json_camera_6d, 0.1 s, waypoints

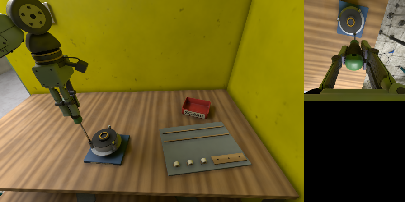R -247 16 454, 6 81 59, 7 58 -81, 31. Base. Camera 511, -6 -81 -58
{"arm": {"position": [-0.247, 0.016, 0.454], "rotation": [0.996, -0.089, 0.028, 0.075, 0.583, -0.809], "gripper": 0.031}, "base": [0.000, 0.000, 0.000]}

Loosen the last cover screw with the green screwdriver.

{"arm": {"position": [-0.247, 0.021, 0.453], "rotation": [0.686, -0.458, 0.565, 0.726, 0.370, -0.580], "gripper": 0.022}, "base": [0.000, 0.000, 0.000]}
